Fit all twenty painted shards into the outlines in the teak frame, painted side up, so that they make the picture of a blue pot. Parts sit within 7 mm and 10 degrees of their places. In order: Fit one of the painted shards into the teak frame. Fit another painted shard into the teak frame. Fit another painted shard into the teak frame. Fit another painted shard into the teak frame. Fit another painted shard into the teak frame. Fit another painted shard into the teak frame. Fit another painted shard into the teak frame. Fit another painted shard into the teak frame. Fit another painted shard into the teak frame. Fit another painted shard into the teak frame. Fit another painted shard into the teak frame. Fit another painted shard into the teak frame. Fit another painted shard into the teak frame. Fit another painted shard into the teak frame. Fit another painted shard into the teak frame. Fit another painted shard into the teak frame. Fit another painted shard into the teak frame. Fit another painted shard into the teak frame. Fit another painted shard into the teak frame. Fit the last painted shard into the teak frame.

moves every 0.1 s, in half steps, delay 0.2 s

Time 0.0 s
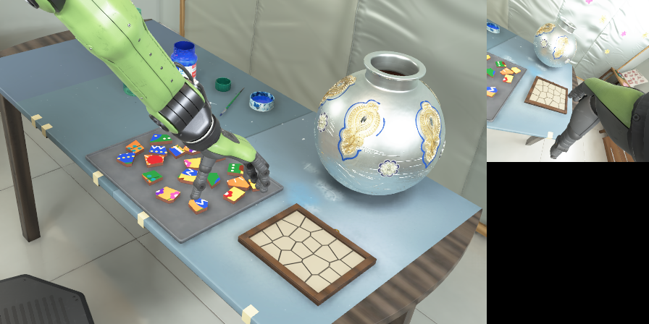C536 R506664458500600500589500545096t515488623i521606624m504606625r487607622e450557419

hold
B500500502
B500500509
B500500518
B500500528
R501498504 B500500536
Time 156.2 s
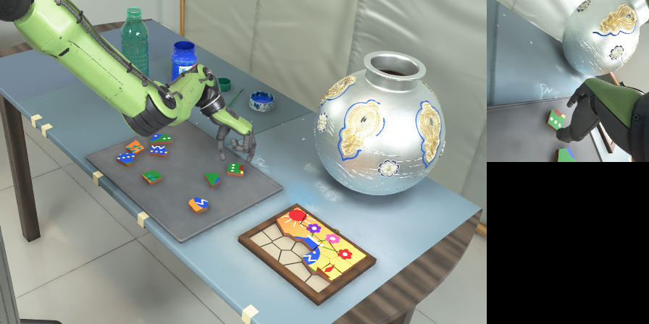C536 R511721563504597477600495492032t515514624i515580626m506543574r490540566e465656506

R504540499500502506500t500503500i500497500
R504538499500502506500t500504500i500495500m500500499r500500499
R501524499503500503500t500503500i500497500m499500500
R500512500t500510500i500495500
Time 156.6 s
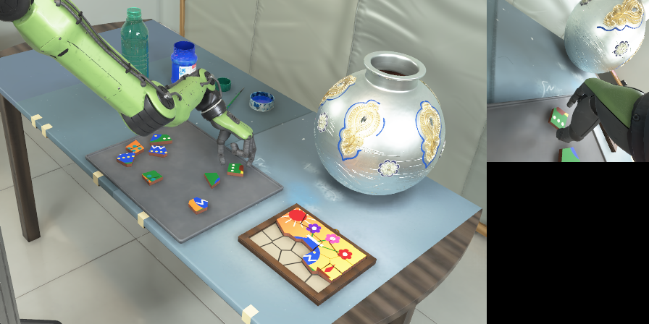C536 R511725563501597477600497491032t515514625i515579626m506543574r490540566e463656508

R499504499i500494500
Rt500504500r500500501
R500500500i500496499m501500500
Rt501505498i501492498m501500499r500500499
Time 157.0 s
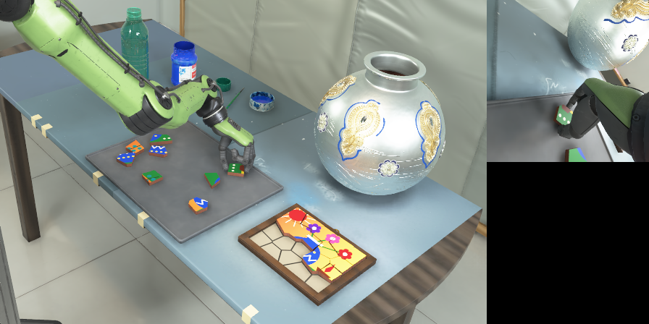C536 R511729563500598479600498491022t515522625i515574626m506543574r490540565e462657509

Rt501511497i501488497m501500497r500500497
Rt501513497i501487498
R500500500i501488498m500500497r500500497
R500498500t501513498m500500497r500500497
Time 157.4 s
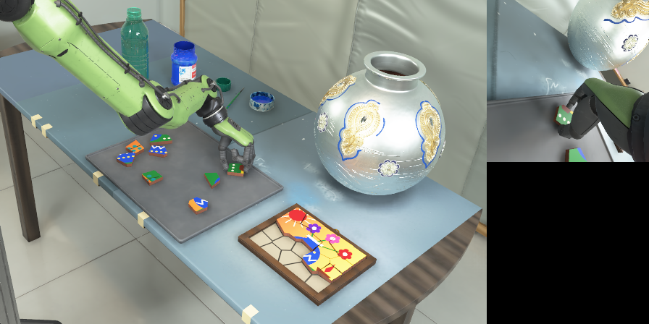C536 R511729563500598479600498491021t515521624i515572625m507543573r490540565e462657509

R500492500m500500497
R500484500499500499500m500500497r500500497
R497476500497500497500
R510468490497486492500m500500497r500501497
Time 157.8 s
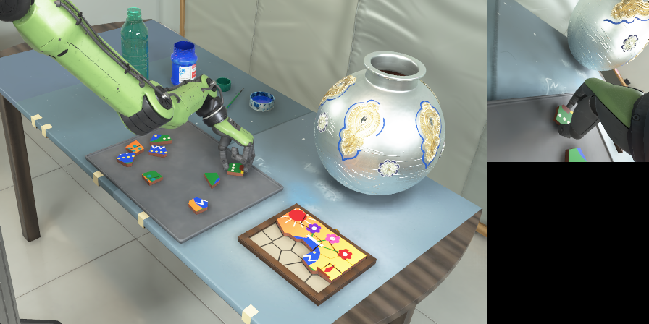C536 R511728563500598478600498491020t515522624i515572625m507543569r490540561e463657509

R533458470499460482500
R545460452500438477500m500500497r500501498
R545472446497428480500
R544484448492426486500t500513497m500501498r500501498
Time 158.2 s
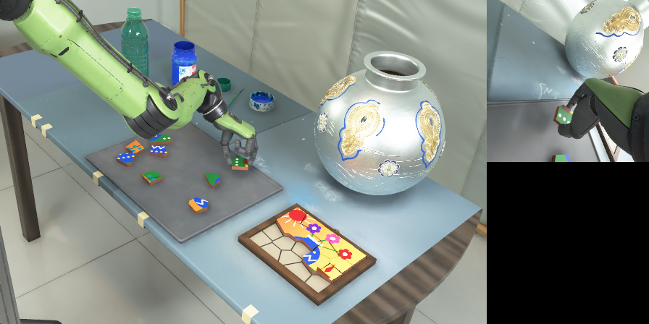C536 R515722561510597478599491505020t515522624i515572625m507543566r490541558e467654500

R545492449486428491500
R548496449482432496500
R551498449482438501500
R554502452484446507500
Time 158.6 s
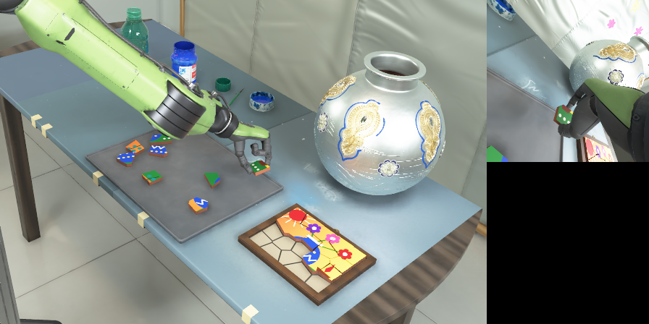C536 R526717549532594484581482555021t515522624i515572625m507544563r490542556e481637480

R555506453489456511500
R555506453496468516500
R554506452506480520500
R547504453511488520500
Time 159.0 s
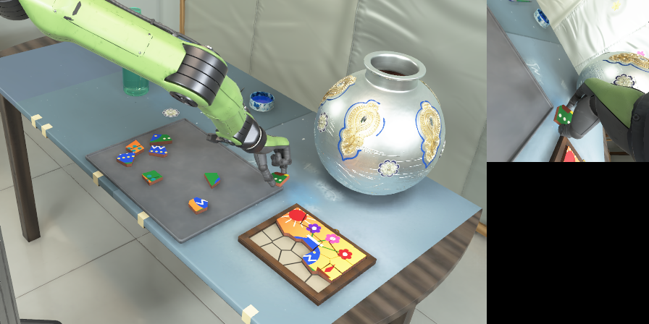C536 R538717539534593487553492585021t515522624i515572625m507544563r490542556e489620479

R531502460513496516500
R518502473510500510500
hold
hold
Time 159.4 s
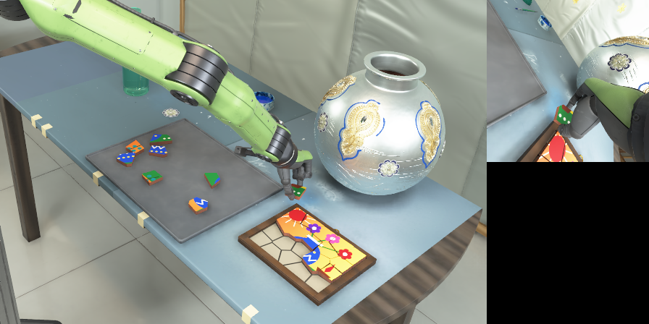C536 R548718529522598496545494589021t514522624i515572625m507544563r490542556e488621477

hold
hold
hold
hold
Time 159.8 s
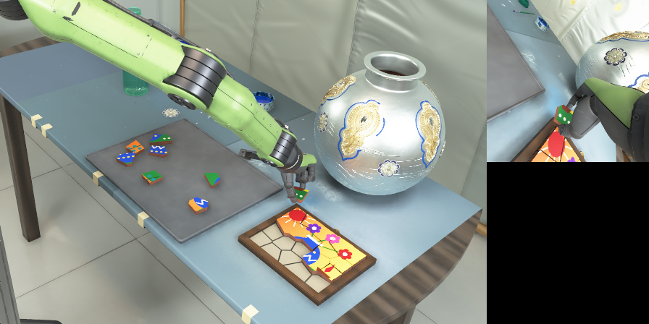C536 R549719529521598497545493589021t514522624i515572625m507544563r490542556e488621477

B500500491
B500500475
R501500496 B500500457
B500500444
R500500494 B500500435
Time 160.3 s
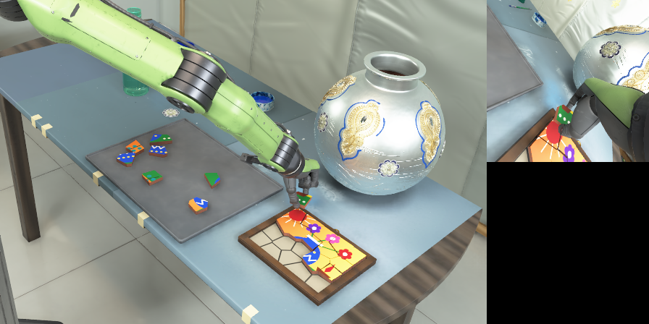C536 R552719517521598496551493586021t514522624i515572625m507544563r490542556e488621469

B500500433
B500500436
B500500444
B500500457
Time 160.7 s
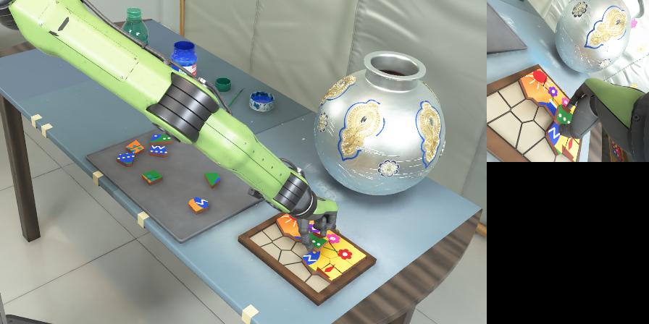C536 R556719484519598492565493576021t514522624i515572625m507544563r490542556e486622452

R500498503 B500500474
hold
R499498507
hold
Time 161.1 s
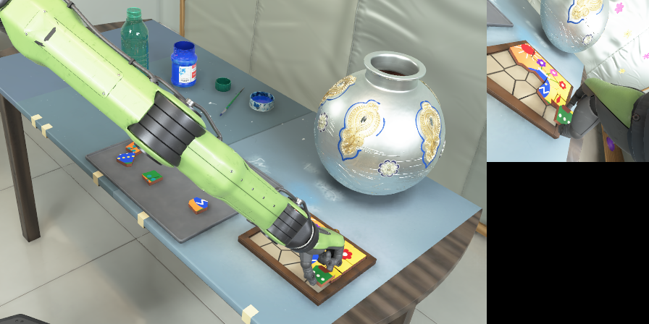C536 R556719463519598491573493568021t514522624i515572625m507544563r490542556e482622436

hold
hold
R493512507501504499500
R489522514506506497500
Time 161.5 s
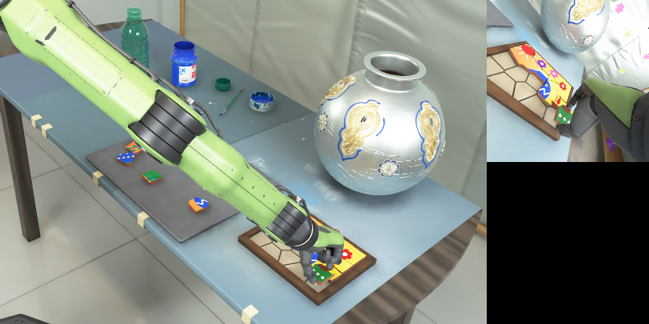C536 R556719464519598490573493568021t514522624i515572625m507544563r490542556e482622436

R492524511506504497500
R497518503503502497500
R500514500501500496500
R500510500
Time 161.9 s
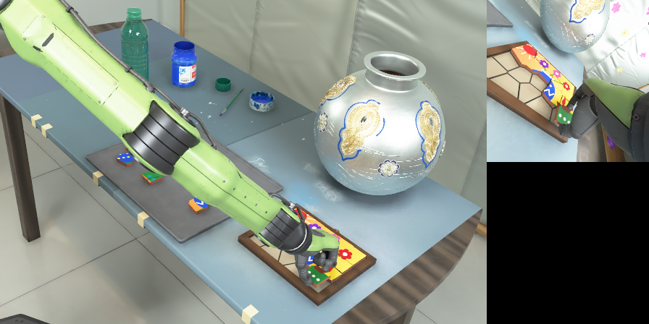C536 R555723466520598493574490566021t514522624i515572625m507544563r490542556e480626436

R500506503500500497500
R503502506497500497500t501509498i501491498m500501500
R503502503t500503500i500497500m500501500
R501502501t500499500i500501500m500499500
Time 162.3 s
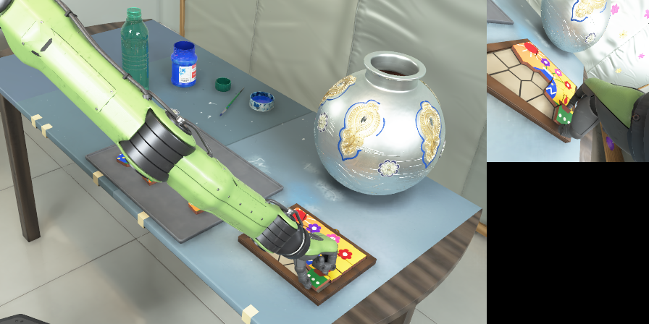C536 R555725467522597493574488566021t514522624i515572625m507544563r490542556e478630437

R500502500500500500500t500498500i500502500m500499500
Rt500497500i500503500
Rt500497500i500503500
Rt500497500i500502500m500500503r500499503
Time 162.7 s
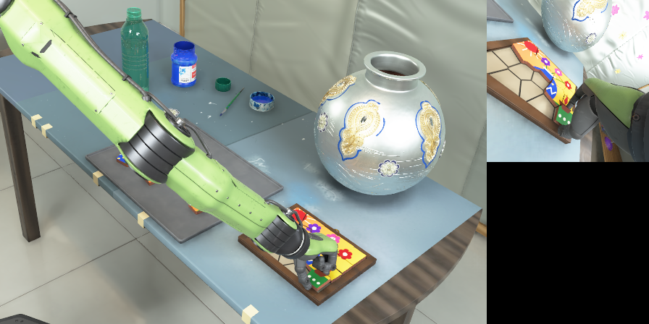C536 R555725467523597492574488566024t514520624i515574625m507544563r490542556e478631437

Rm500500506r500499505
R499498499m500500507r500498508
R497496497499500501500m499500506
R494496497m499500505r500499505
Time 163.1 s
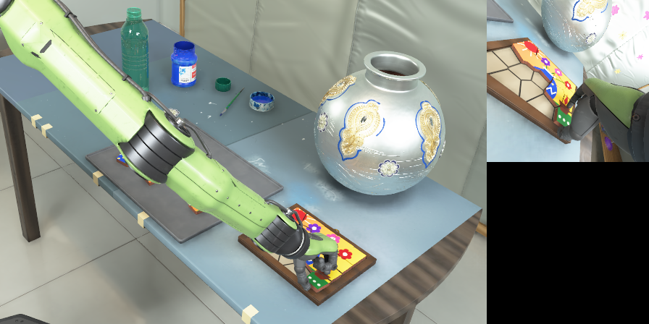C536 R555725467523597492574488566028t514517624i515577626m507544568r490541561e478630437

R494494497500500503500
R496484496499502504500t501500500m500500502
R494472500496498507500
R477462517489486511500m500500501
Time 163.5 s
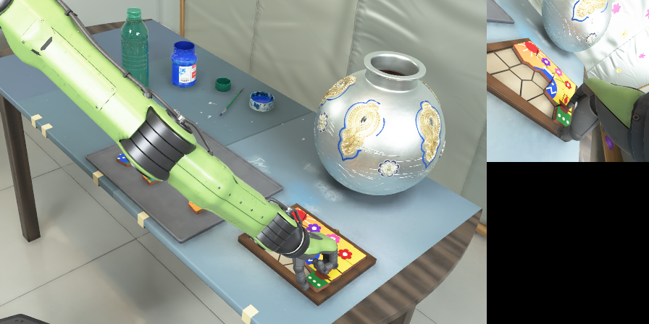C536 R554724466521597492574490566028t514517624i515577626m506544573r490540565e479629437

R455460537482472518500
R431474552477464523500
R418492559476462521500
R414504561483470517500
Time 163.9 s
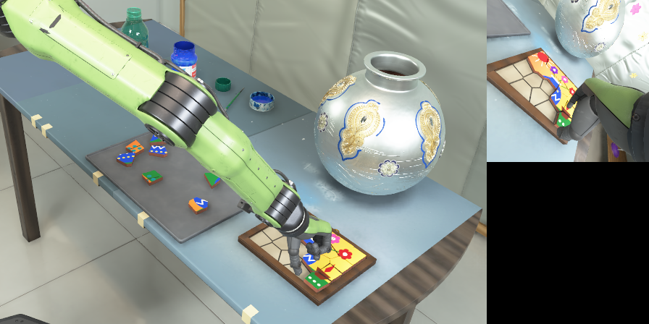C536 R546716472512598482562507578028t515517624i515577626m506543574r490540565e488609440

R416508558494482514500
R417514552508502511500
R419518547518516507500
R432518537521524504500
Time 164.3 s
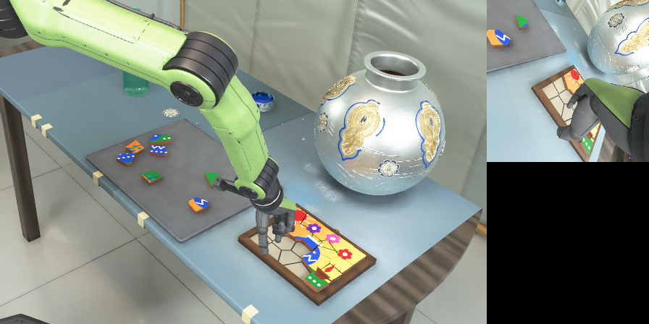C536 R527718484504597478550517585028t515517624i515577626m506543574r490540565e492603447

R453514527518522504500
R476508516511512503500
R493502507504504501500
hold
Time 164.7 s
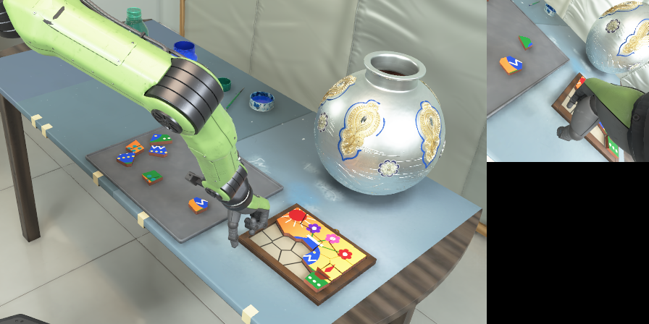C536 R516721490499599490561509578028t515517624i515577626m506543574r490540565e488609439

R500500500
hold
R501498499500498500500t500504500i500495500
R514494492496492504500t500505500
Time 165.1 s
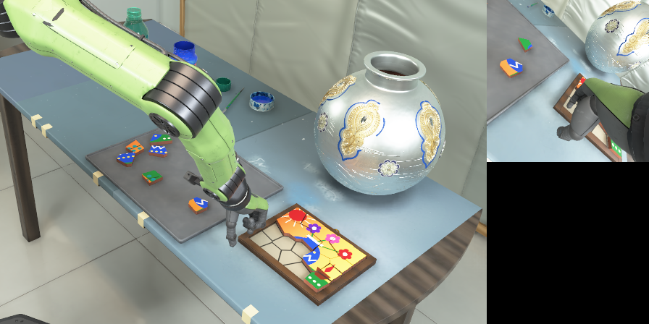C536 R516721491499600490562508578028t515517624i515577626m506543574r490540565e487610438

R528490477494484508500t500505500i500494500
R548486455490480516500t500504500i500494500
R564480434490482518500t500504500i500494500
R575478417492498511500t500504500i500494500
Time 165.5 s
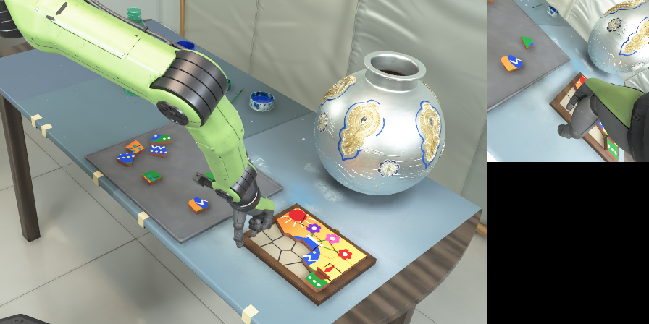C536 R520720487496599487555513583021t515522624i515572626m506543574r490540565e489607441

R578484408494518497500t500504500i500494500
R578496405496536482500t499504500i500494500
R572506408497546472500t499505500i500494500
R558510425497544472500t500505500i501494500
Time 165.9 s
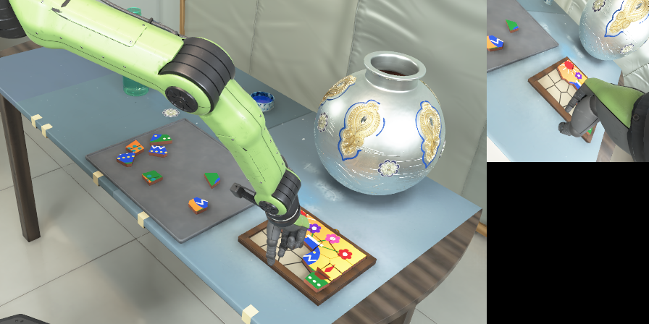C536 R536716469491598482557520579013t515526624i515565626m506543574r490540565e491604445

R540510449499534476500t500505500i500494500
R521506476500520486500t500505500i500496500
R507502493t500505500
Rt500505500
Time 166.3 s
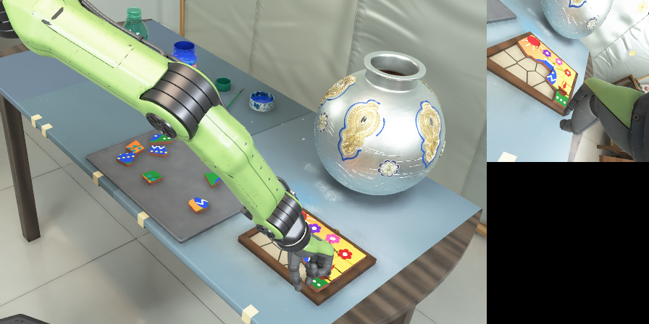C536 R548718455504598482581508559002t515533625i516557626m506544574r490540565e486611436

Rt501503499i501496498
Rt500502500i500500499
Ri500501500
R499500501
hold
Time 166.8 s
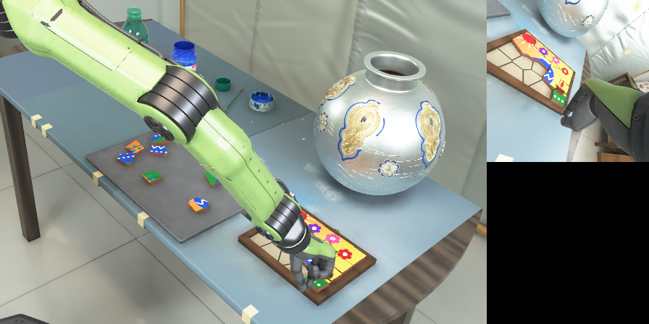C536 R549718455504598482581507558000t515537624i517554625m506544574r490540565e486611436

hold
R497514520501498490500
R499528535503496483500
R500528528503496486500
R500520511501498493500
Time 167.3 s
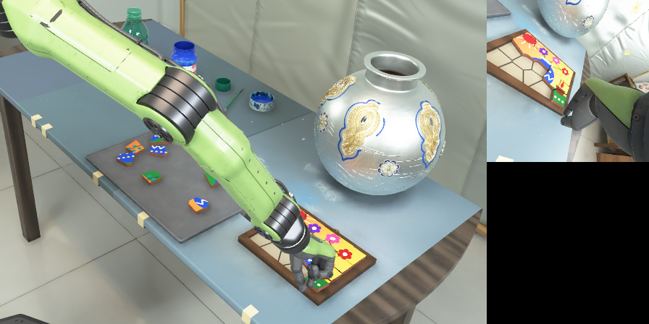C536 R548719456507598482581505559000t515538625i516556625m506544574r490540565e485613435

R499516501501500496500
R499514499
R500510500501500499500
hold
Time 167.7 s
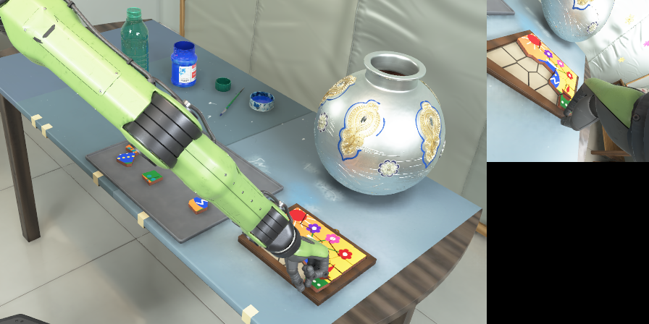C536 R548724460514598484580498560000t515538625i516556625m506544574r490540565e480622433

R503502503501500499500
R504500504
R504500504
R504500504500500497500
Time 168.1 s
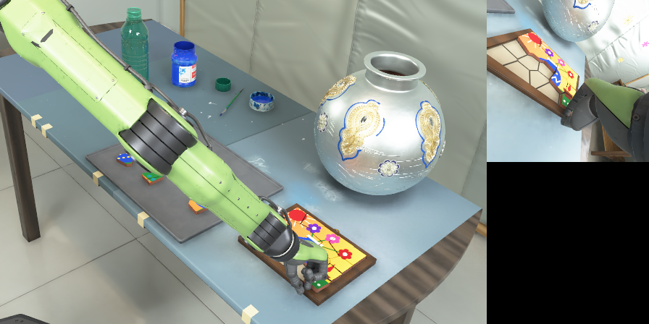C536 R549726460515598485580497560000t515538625i516556625m506544574r490540565e479624433

R504500504
R504500504
hold
R501498501
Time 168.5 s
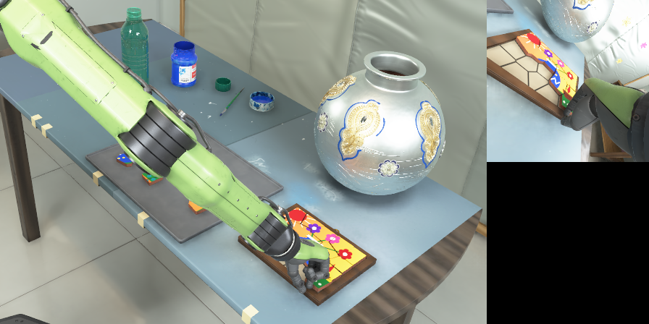C536 R550726461516598485580496560000t515538625i516556625m506544574r490540565e479625434

R500490500
R500482500499500504500
R500472500497500506500
R500466503496500507500
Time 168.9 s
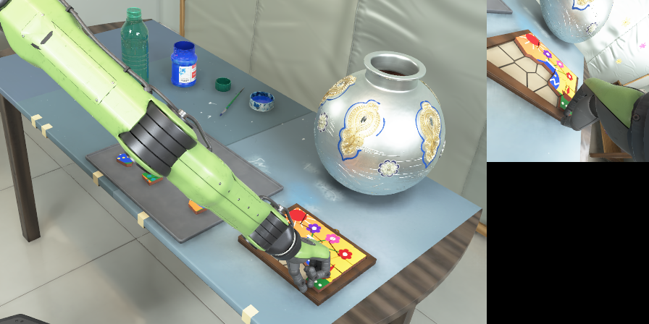C536 R550725462516598485580496560000t515538625i516556625m506544574r490540565e479624434

R500476503496500504500
hold
hold
hold
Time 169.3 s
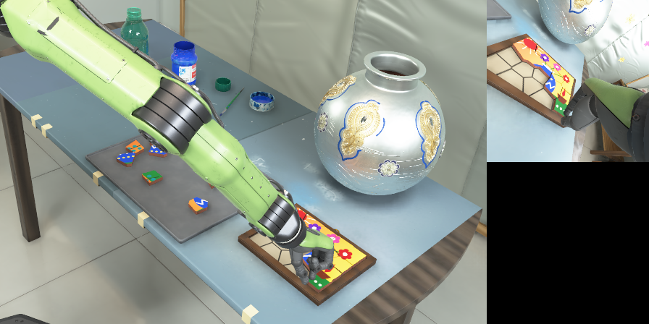C536 R550720462513598483580500560000t515538625i516556625m506544574r490540565e484615436

hold
hold
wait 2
R483496514494488506500t500492500i499508500
R465492532489476508500t500483500i499517500
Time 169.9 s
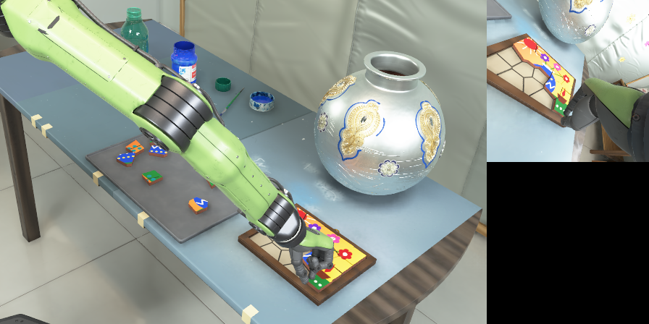C536 R550720462512598483580501560000t515538625i516556625m506544574r490540565e484615436

R445492555482464510500t500480500i499520500
R431494569479458513500
R424498573486464514500
R421502571496476513500
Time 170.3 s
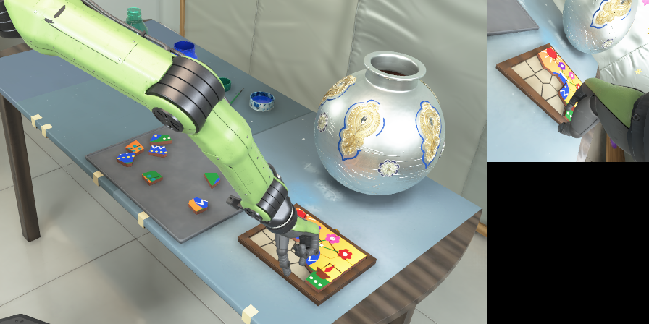C536 R539718472511596474563514577025t515519625i515575626m506544574r490540565e490606442

R421508565511494511500
R422512558524508513500
R436512547525516511500
R455510534523516509500
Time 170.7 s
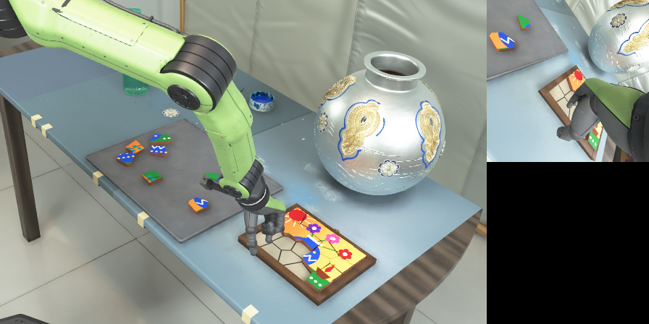C536 R522720486504598480556514582029t515516625i515577625m506544574r490540565e490605443

R477506520513510504500
R493502507504504501500
hold
hold
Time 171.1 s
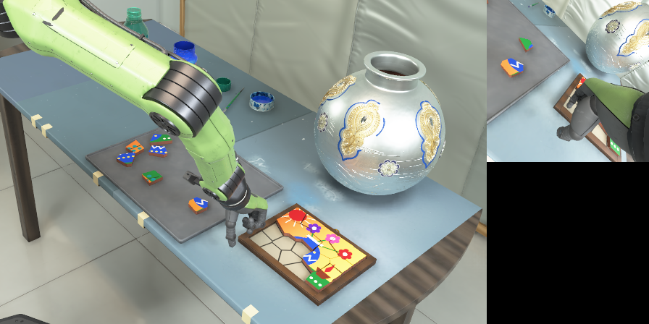C536 R516721491499599490561509578029t515516625i515577625m506544574r490540565e487610439

hold
R500500500
B500500502
B500500510
B500500522
B500500534
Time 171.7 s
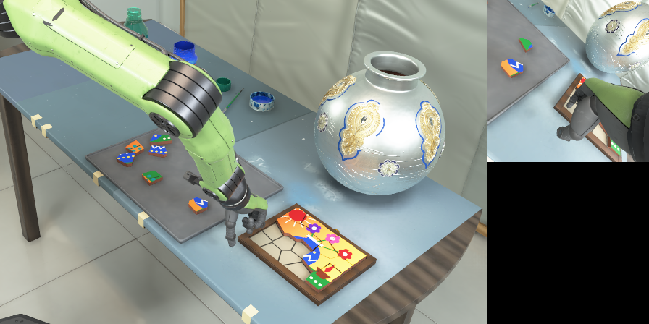C536 R516721491499599490562509578029t515516625i515577625m506544574r490540565e487610439

B500500545
R499498504 B500500554
B500500562
B500500568
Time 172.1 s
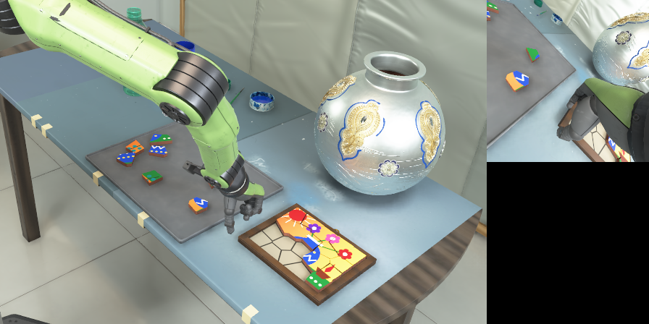C536 R514721504500600490554508584029t515516625i515577625m506544574r490540565e490610449

B500500574
B500500577
B500500580
B500500580
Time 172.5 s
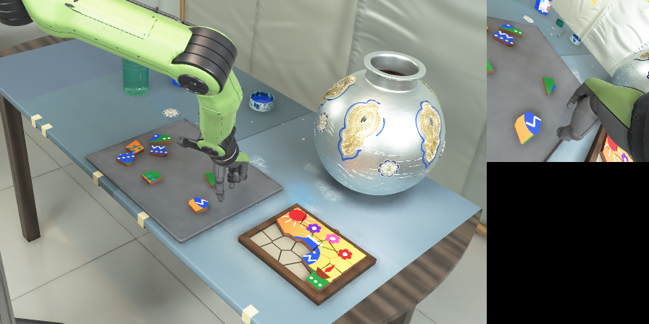C536 R505721533502599490537508593029t515516625i515577625m506544574r490540565e492610474

B500500579
B500500575
B500500571
B500500565
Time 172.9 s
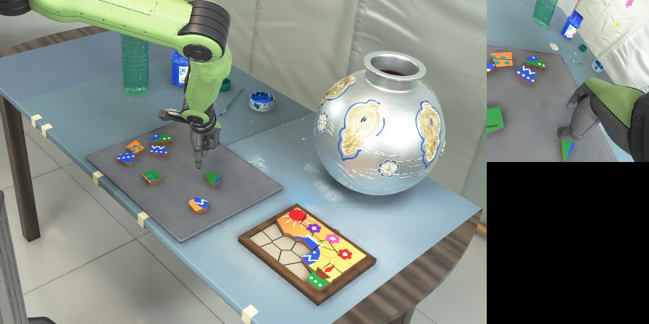C536 R487721564504599491514509599029t515516625i515577625m506544574r490540565e489610504

B500500557
B500500548
B500500538
R501500499 B500500527
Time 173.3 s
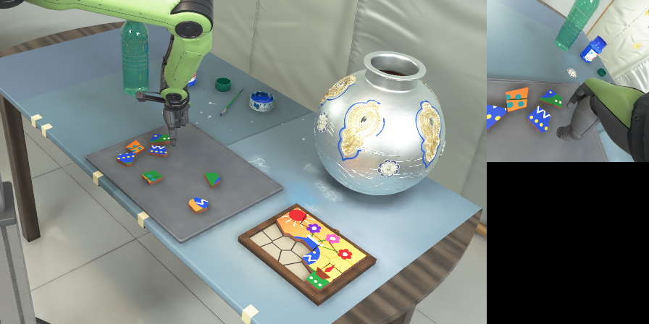C536 R467721585506599492494509599029t515516625i515577625m506544574r490540565e481610527

B500500515
R501502499
hold
hold
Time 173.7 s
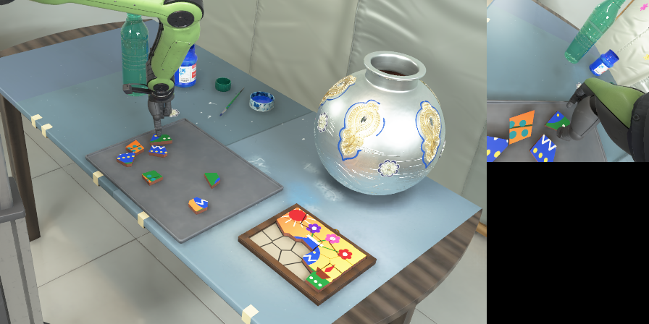C536 R457721593507599492486509599029t515516625i515577625m506544574r490540565e476610537

hold
hold
R507518496506502506500
R514538492513504510500t500502500i500499500
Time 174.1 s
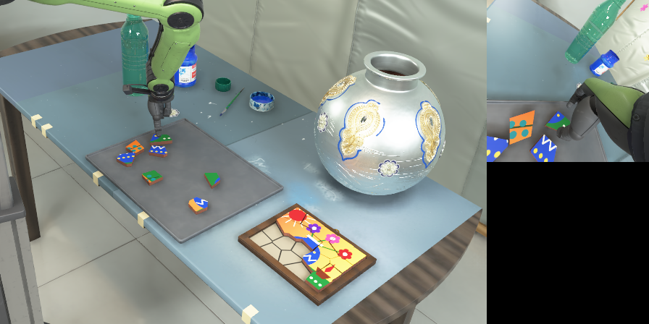C536 R457721593507599493486508599029t515516625i515577625m506544574r490540565e476610536

R511538492511504508500t500506499i500495499m500500499
R503524497508502503500t500504500i500497500m501500500
R499512501t500511500i500489500
R499506501t500502500i500498500
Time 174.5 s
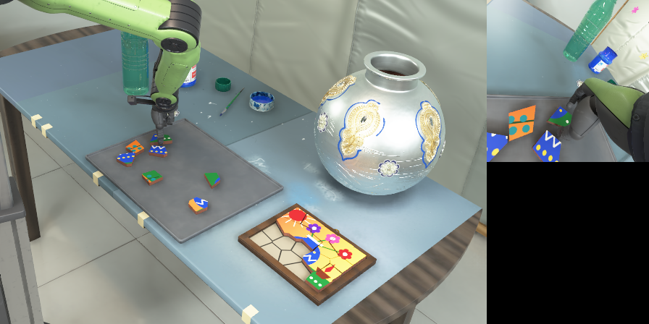C536 R459728592501600499488501599024t515520624i515575625m506544574r490540565e475622525

Rt501507499i501493499m500500498r500500499
Rt501512497i501489497m499500497r500500497
Ri501488497
Rt501512497m500500497r500500497
